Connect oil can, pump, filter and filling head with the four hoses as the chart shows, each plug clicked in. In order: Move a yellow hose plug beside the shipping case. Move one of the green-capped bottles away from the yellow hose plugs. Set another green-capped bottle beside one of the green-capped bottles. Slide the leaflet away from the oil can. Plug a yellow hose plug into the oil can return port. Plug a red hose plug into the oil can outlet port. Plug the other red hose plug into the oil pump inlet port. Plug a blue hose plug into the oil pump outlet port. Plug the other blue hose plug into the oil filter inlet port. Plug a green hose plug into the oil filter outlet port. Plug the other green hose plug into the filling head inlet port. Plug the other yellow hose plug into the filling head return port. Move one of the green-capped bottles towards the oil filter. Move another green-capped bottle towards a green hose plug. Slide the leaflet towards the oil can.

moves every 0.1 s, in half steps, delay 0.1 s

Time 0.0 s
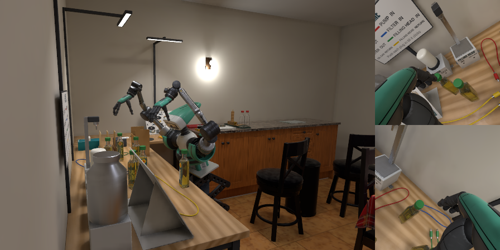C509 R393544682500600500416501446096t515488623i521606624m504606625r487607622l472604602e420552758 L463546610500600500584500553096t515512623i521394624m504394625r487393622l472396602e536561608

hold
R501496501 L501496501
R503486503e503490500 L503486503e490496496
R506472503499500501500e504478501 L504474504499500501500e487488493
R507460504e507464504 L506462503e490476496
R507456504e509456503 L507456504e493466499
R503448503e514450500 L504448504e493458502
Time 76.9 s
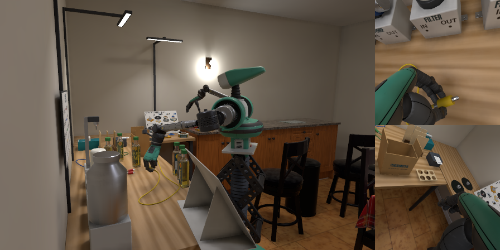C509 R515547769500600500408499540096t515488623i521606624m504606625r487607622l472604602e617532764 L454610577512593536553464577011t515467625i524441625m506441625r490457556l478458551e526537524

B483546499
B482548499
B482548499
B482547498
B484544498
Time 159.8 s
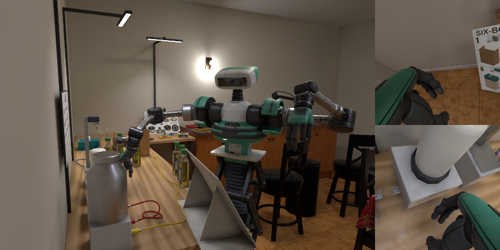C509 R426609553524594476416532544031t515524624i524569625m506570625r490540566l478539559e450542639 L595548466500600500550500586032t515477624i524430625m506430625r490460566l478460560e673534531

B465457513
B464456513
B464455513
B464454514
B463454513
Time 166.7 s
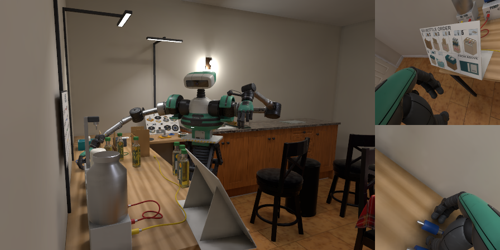C509 R334633651510597479419496442030t516524624i524569625m506570625r490540566l478539559e404551728 L576548575500600500534500594032t515477624i524430625m506430625r490460566l478460560e642534649

R500496500t499504500i500496500m500496500
hold
R500498500500502500500t500505500i500495500m500496500
Rt500505500i500495500m500496500
Rt500504500i500495500m500496500
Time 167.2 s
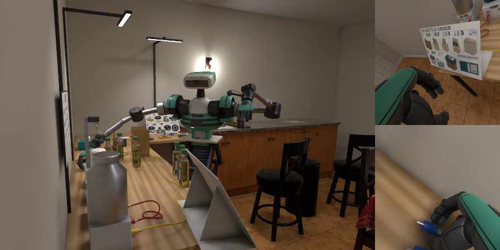C509 R334633651508598481418496443022t515528624i524565625m506566625r490540566l478539559e404550728 L576548575500600500534500594032t515477624i524430625m506430625r490460566l478460560e642534649

Rt500504500i500495500m500496500
Rt500504500i500495500m500496500
Rt500499500i500497500m500496500
Rt500499500i499500500m500496500
Rt500503499i499498499m501500500
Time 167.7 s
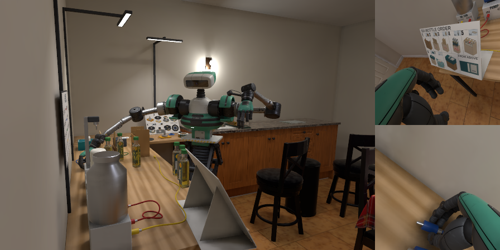C509 R334633651508598481418496443015t515530625i524560626m506560625r490540566l478539559e404550728 L576548575500600500534500594032t515477624i524430625m506430625r490460566l478460560e642534649

Rt501512497i499495499m500498499r500500499l501500499
Rt502518495i499492498m500496498r500500497l501500497
R501496501m499494497
R501490501i498491497m500493497r500500497
R500478500i498490497r500500497l501501497
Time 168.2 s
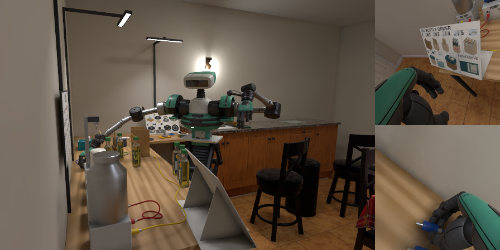C509 R334632651508598481418496443011t515534624i524560626m506560625r491540563l479539557e404550729 L576548575500600500534500594032t515477624i524430625m506430625r490460566l478460560e642534649

R501462499i498490496
R500450500t502515495r500500497
R500444500t502516495r499500497l500500498
R500442500m499493497l500500498
R501440499i498490497r500501497
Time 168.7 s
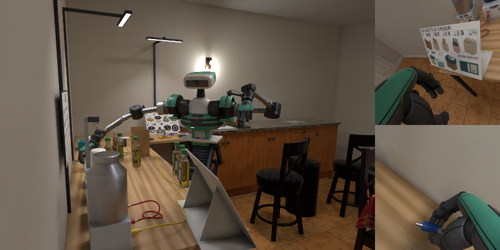C509 R334622651508598481418496443011t515533624i524559625m507560625r490540559l479540553e403545734 L576548575500600500534500594032t515477624i524430625m506430625r490460566l478460560e642534649

R501454501t503517494r500501498l500501499
R500476500t503518494l500501499
Ri498489496r499501499
Rl500501499
R500498500
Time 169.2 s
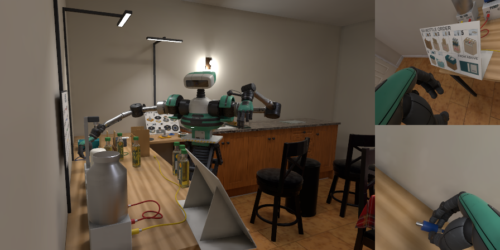C509 R334614651508598481418496443011t515534624i524559626m506560625r490541557l479541552e403543736 L576548575500600500534500594032t515477624i524430625m506430625r490460566l478460560e642534649

R503496497r500502499
R518488481504504501500
R532482464510508504500
R538476451513510504500t503519494m500492497
R540474449513510504500t504520493i497488495m500492496
